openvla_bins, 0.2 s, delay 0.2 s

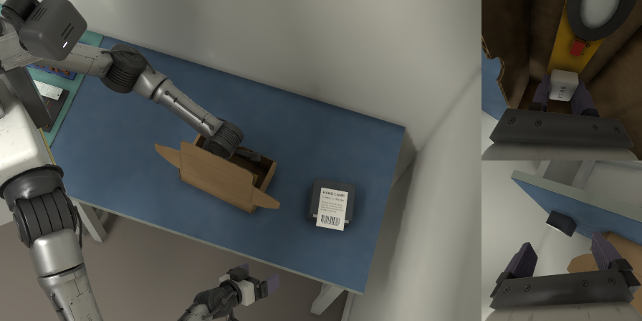R 49 302 1679, 68 -27 69, -73 -15 66, 94. L -75 0 1854, -21 31 93, -32 87 -37, 37. Base. Camera 1780, 4 -38 -92

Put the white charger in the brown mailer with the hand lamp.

128 128 128 128 128 128 255 128 128 129 128 128 128 141 128 128 128
